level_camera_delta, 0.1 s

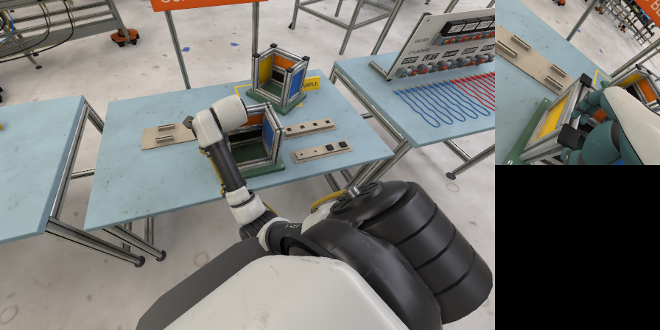R -82 508 482, -1 100 6, -24 -6 97, 43, tips 15 18 124, 24 76 125, 6 76 125, -10 40 66, -22 39 59. Base. Head -35 55. Camera 766, 0 82 57, 100 0 0

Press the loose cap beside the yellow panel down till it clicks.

R497492513497500500501t500500500i500500500m500501500r500500500l500500500 B500500500 E500500
